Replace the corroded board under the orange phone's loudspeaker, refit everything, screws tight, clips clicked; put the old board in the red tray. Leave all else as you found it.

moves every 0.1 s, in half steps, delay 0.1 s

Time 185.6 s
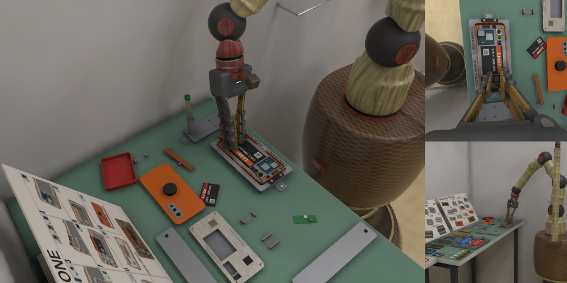C546 R504667413504595469419485443019e578533454

R503494501
R503496501
hold
hold
hold
R501490502500500500508
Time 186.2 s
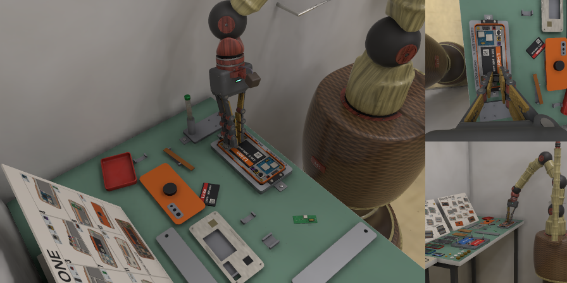C546 R504666413504595469419485443016e578532455

R501484502
R501486502
hold
hold
hold
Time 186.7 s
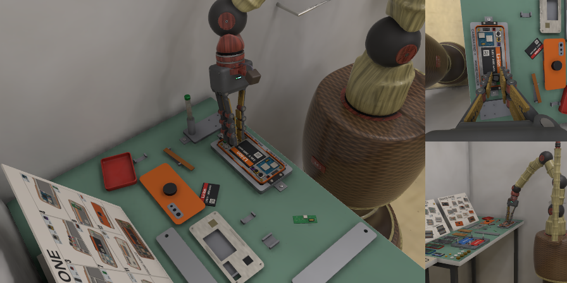C546 R504664414504595469419485443022e579532455

hold
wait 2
R503492496492498489500
R503490489485496476500
R500498491484494474500
R500510496488494477500
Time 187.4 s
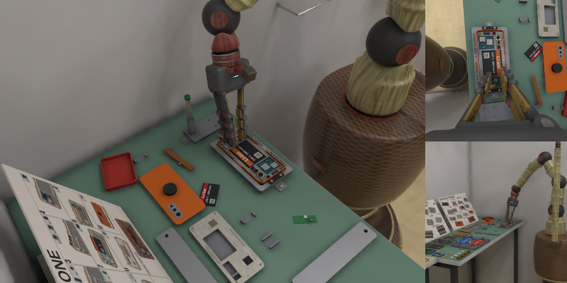C546 R504663412512593465419489442024e575533455

R504514498493498486500
R504510500
R504502500
hold
R504500503
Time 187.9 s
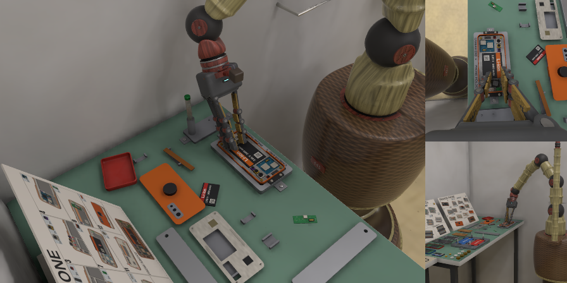C546 R504666411523589460419494441024e566536454

R505500502
hold
R507500501
hold
R506498499
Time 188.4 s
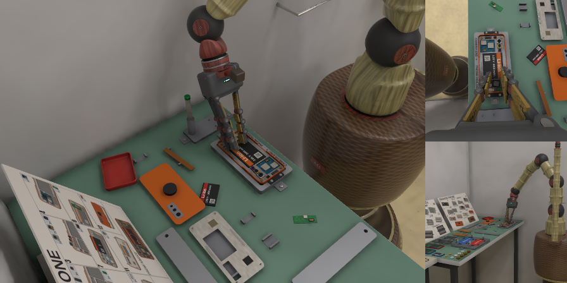C546 R504666412522589460419494441024e567536454

hold
R504498500
R503498501
hold
R500498500
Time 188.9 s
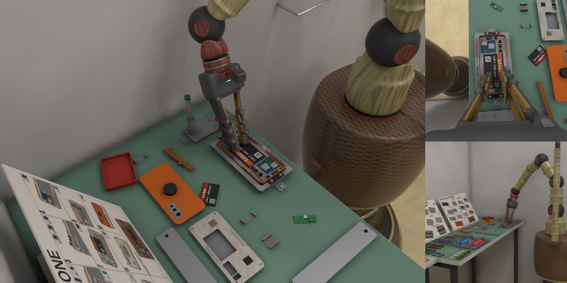C546 R505666411523589460419494441024e567536454

R498496496
R499486498503500505500
R500478500507500510500
R500480504515502515500
R497490508518502517500
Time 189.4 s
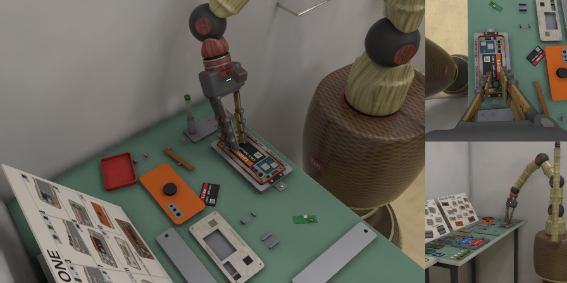C546 R505664411520590462420493441024e570535454

R496500509520502521500
R494504510519502519500
R497502508513502511500
R499498503505500504500
hold
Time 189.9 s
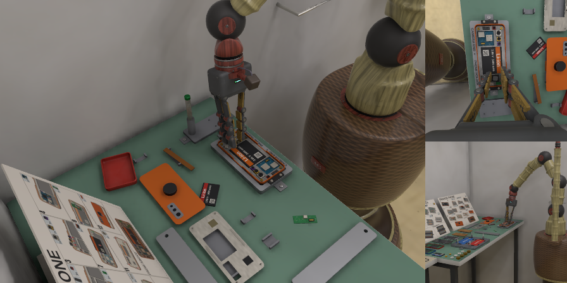C546 R503664413505597477420490441024e578532453

hold
hold
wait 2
R504494500492500493500
R505490497484498483500
R504492495481498481500
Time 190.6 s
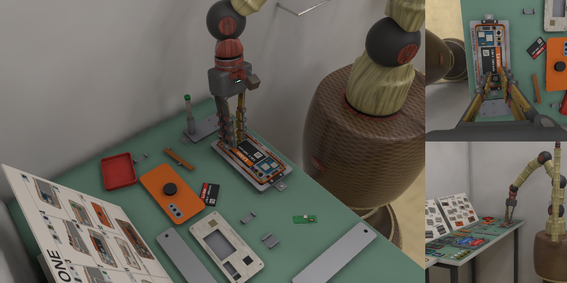C546 R504664412506597475420490441024e578532453

R503496494481498481500
R506504494483498484500
R502510499486498487500
R503512501
R501508502
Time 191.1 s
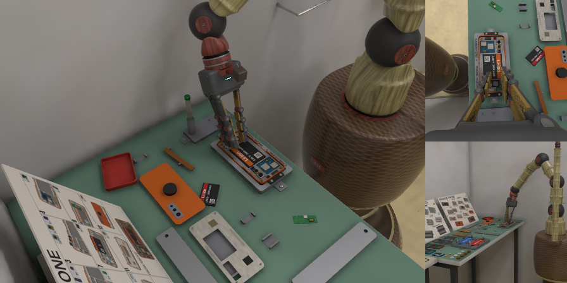C546 R505664411522589461420494441024e568535454

R503502501
hold
R505500502
R506498503
R506498503
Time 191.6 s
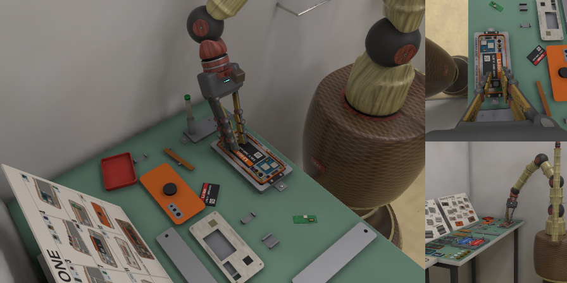C546 R504666411522589460420494441024e567536454

R505498502
hold
hold
R503498501
hold
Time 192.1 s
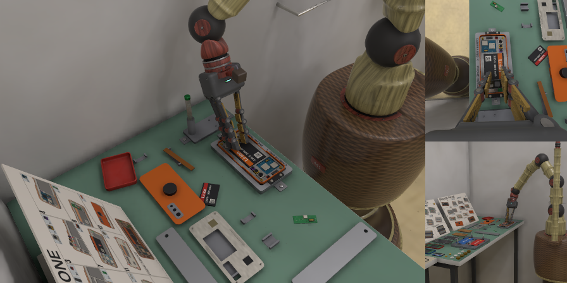C546 R505666412523589460420494441024e567536454

hold
R502498499
R499498498
R496494497
R497486499502502504500
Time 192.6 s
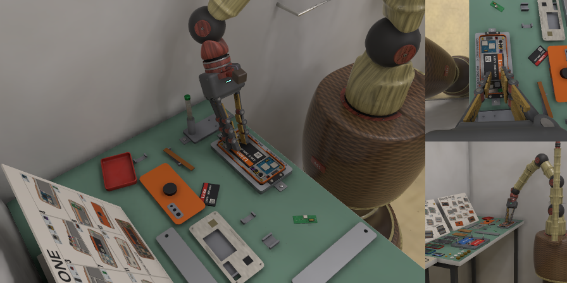C546 R505666411523589460420494441024e567536454

R500478500506502508500
R500482504515502515500
R497490508519502519500
R496500509520502521500
R496502509519502519500
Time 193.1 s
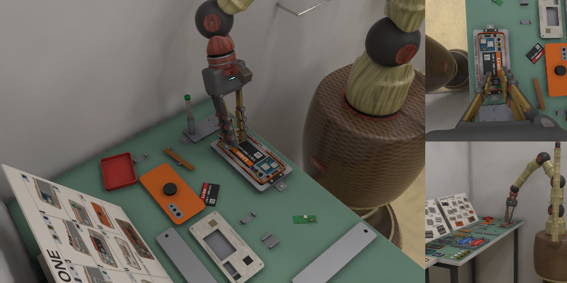C546 R504663412513594468419492441024e574533454

R498502505513500511500
R499498503505500504500
hold
hold
hold
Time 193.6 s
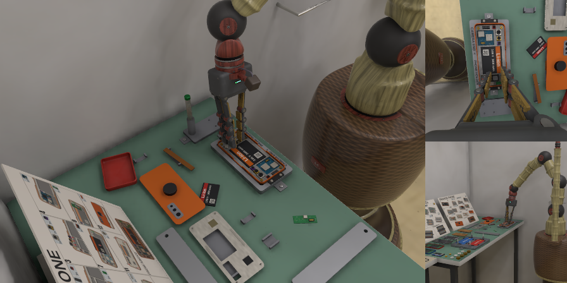C546 R503664413504597477420490441024e579532453

hold
hold
R502504504498500501500
R502512504496500500500
R502516504
R501512502
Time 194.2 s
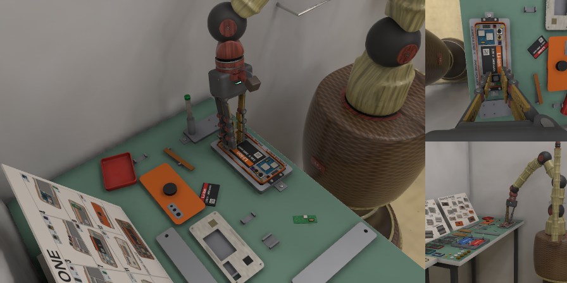C546 R504666413505597475420489442024e578532453

R503506501
hold
hold
R501502502500500500492
hold
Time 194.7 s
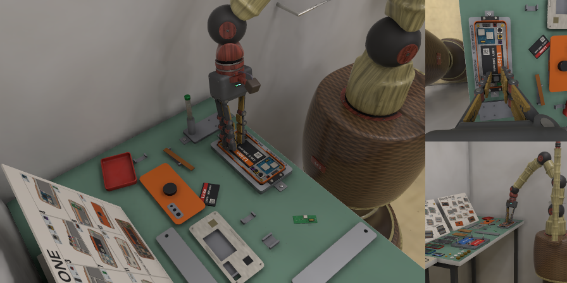C546 R504667413505597475420489441024e577533453

hold
hold
hold
hold
R503500501
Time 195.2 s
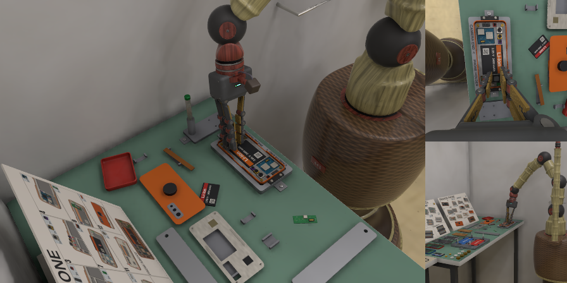C546 R503667413504597475420488441019e577533453

R503498501
R503496501
R503494501
R503492501
R501490502
R501490502
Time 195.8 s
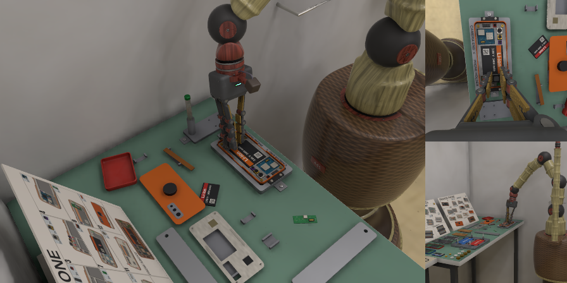C546 R504666413504597475420489441019e577532453

hold
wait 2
R501494502
R504490500
R514492488500498500500
R525496475500496500500
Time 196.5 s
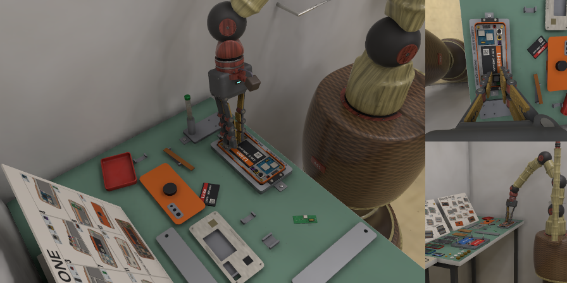C546 R504665413505597475420489441019e578532453

R534498466500494500500
R538498464500494500500
R533500469500496500500
R525502475499496498500
R514504488
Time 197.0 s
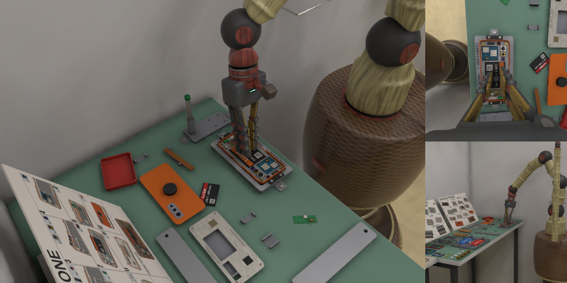C546 R512665405505597476422489438019e582531452

R505504497
R501502502498500501500
R501500502
R501500502
hold
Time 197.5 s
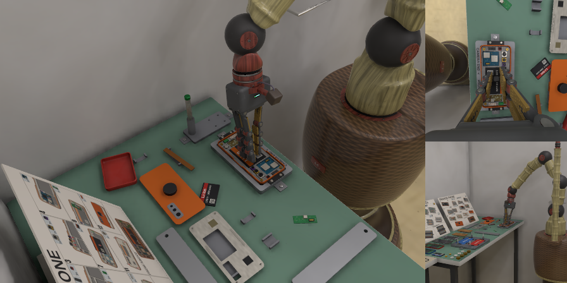C546 R513667403506597476423489437019e582531451

hold
R501498502
hold
hold
hold
R501498502500500500506
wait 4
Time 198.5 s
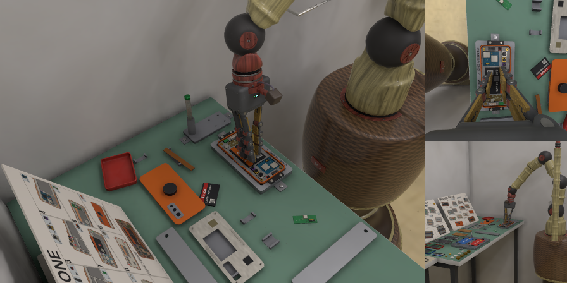C546 R513666403506597476423489437020e582531451

hold
R501496502
R501494502
R501490502
R502486504
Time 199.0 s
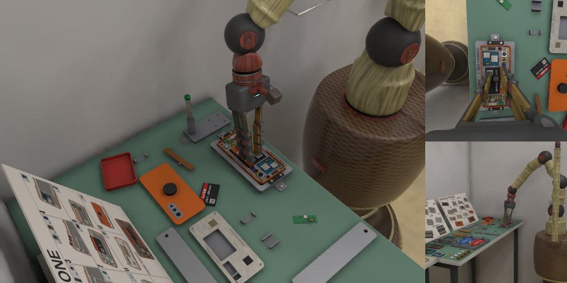C546 R513666403506597476423489437025e582531451

R502486504
hold
hold
hold
R498496510500472504493
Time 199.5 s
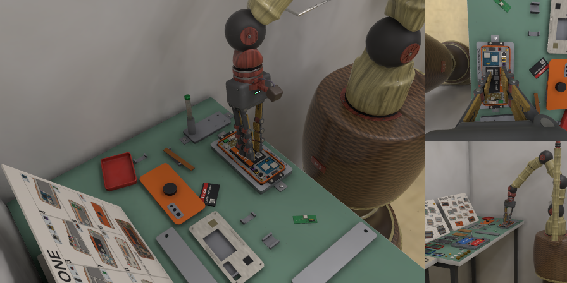C546 R513664403506597476423489437025e583531452

R497496520503444510500
R495496525501434511500
R494498523499434512500
R495498525499434512500
R495498525498432513500
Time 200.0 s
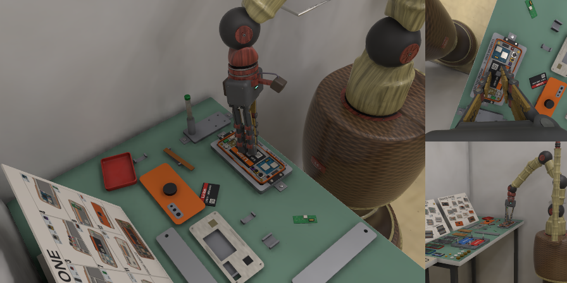C546 R512664407509598480459485410024e582531452

R495496525497432511500
R495496525495434512500
R495498525494434510500
R497498524493434508500
R494498523492434506500
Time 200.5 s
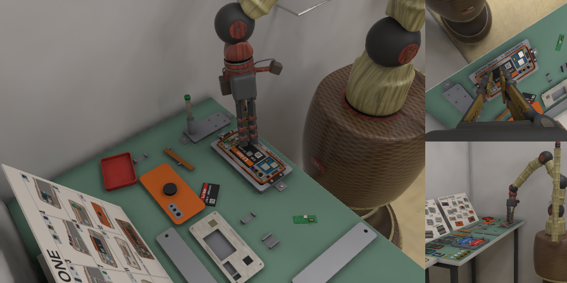C546 R511664413510598482521480404018e581532453

R494498523492438506500
R497498515494460506500
hold
R503496501
hold
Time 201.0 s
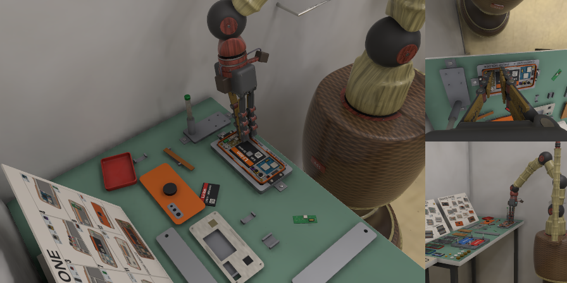C546 R510664418513597481559477423018e580533454

hold
hold
hold
R503504501
R503510501
R503512501
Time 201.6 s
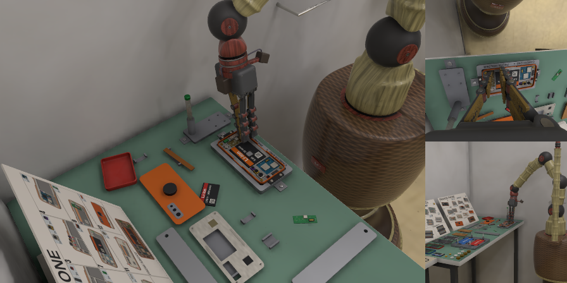C546 R510665417513597482559478423018e579533454

R501510502
hold
R500500500
R496498497
R492498493502500499500
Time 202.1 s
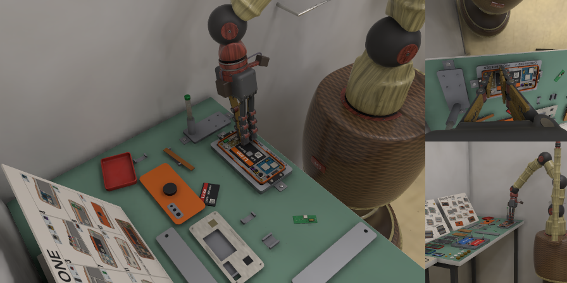C546 R510667417513597482559478422018e578533453

R493496495504500495500
R493492495507500492500
R493492495510500493500
R493494495514498493500
R493492495515498494500
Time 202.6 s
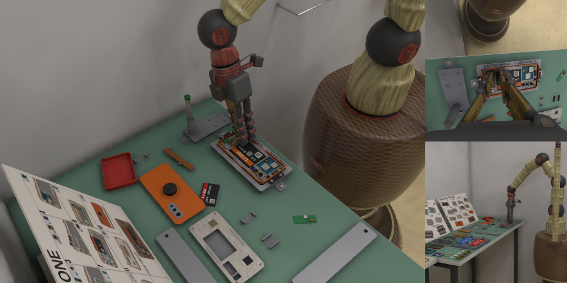C546 R509666416520597489557479421018e573535451

R493494495516498496500
R493492495516498496500
R493492495515498494500
R491492496513498491500
R489494497512498489500
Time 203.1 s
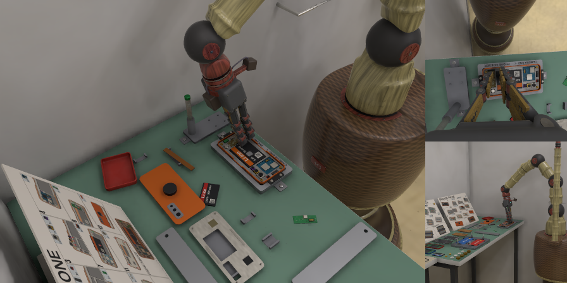C546 R508665416528596505557488419018e567537445

R487494498513498486500
R487494498513498486500
R489496497511500487500
R490496498510500488500
R490498498506498494500
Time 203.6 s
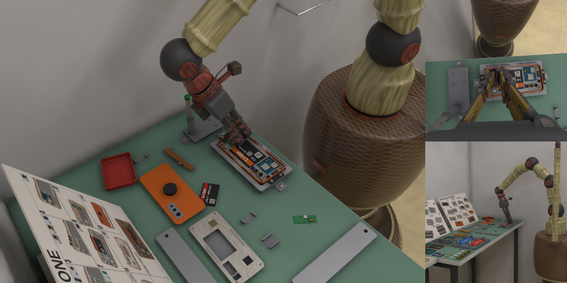C546 R506664415542589518556490418017e556542439

hold
R496498497497500504500
hold
hold
R496500500498500501490
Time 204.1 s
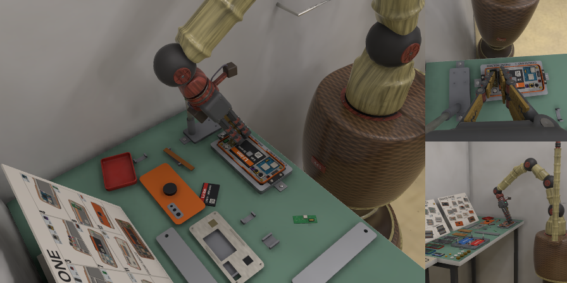C546 R505664415544587520556491418017e553544437

R496502500500498500500
R494502501500496500500
R494500501500494500500
R492500502500494500500
R493500504500490500500
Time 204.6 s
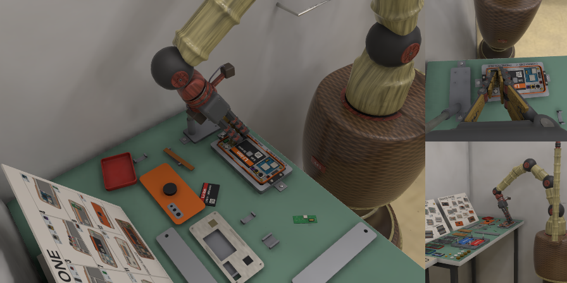C546 R505664416546586523558491419008e551545436

R493500504498480501500
R493498504497472504500
R493498504497466504500
R493498504497464504500
R493500504499464503500
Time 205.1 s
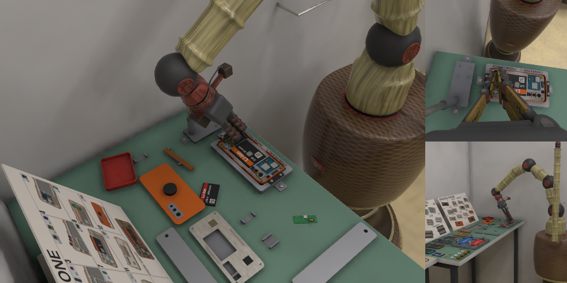C546 R504664417540585532574490434006e552545434

R493500504499466503500
R492500502497466504500
R492500502496464502500
R494500501491464505500
R496502502483468507500
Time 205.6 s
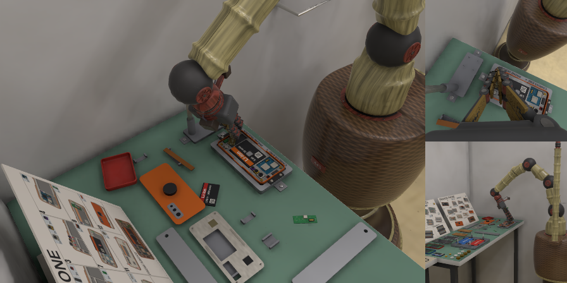C546 R503664419528586543591490460006e556544432

R497502504478478509500
R497502504477486508500
R500500504479490507500
R500500504480494506500
R499494503486496503500
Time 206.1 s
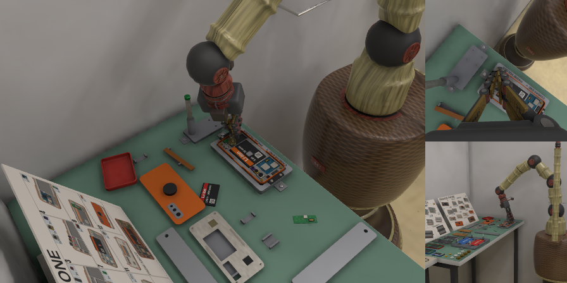C546 R503666420517594531597490477006e564539438

R499486503
R501482502
R503484501
R504488503
hold
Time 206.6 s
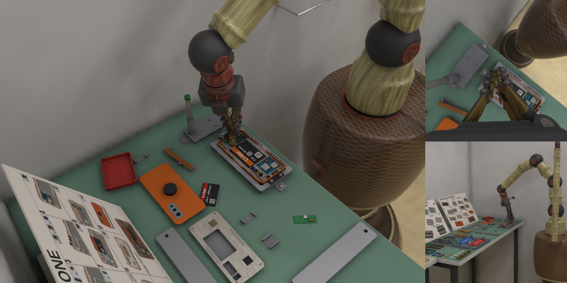C546 R503663420516595527597490479006e568537441

hold
hold
hold
R498498501491538514507
R496498500483574527500
R495496503482590534500
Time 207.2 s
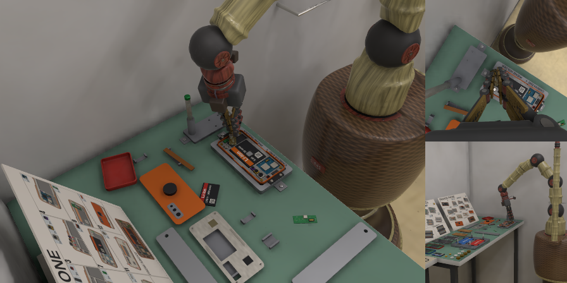C546 R502663420514597520592495461006e569536443

R496496500487590536500
R496496497495588537500
R495498496501586536500
R496498493507582535500
R496500493511578530500
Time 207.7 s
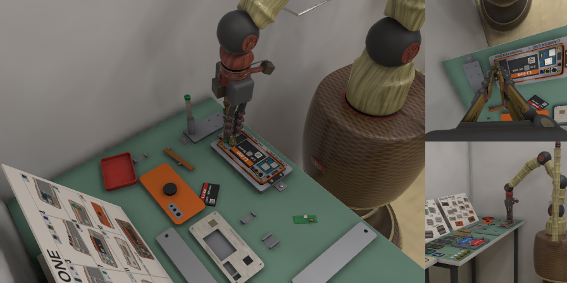C546 R501663420491599511533513407013e581532450

R497498495509560522500
R499498498504530512500
hold
hold
hold
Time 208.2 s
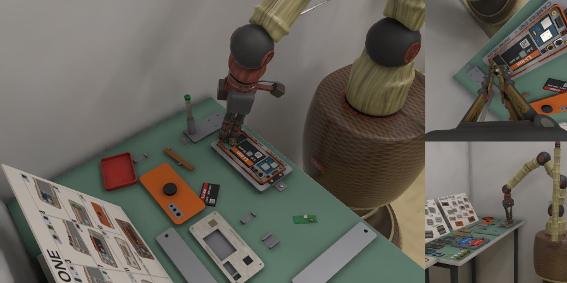C546 R500663418484596521498521402013e583533447

hold
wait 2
R501504502
R500510500499498498500
R500512500
R498510501
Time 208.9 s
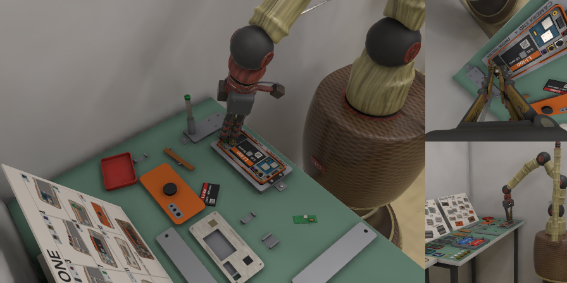C546 R500665418484597520498520402013e582534447

R501506502
R501504502498500501500
hold
hold
R502500504500500500493
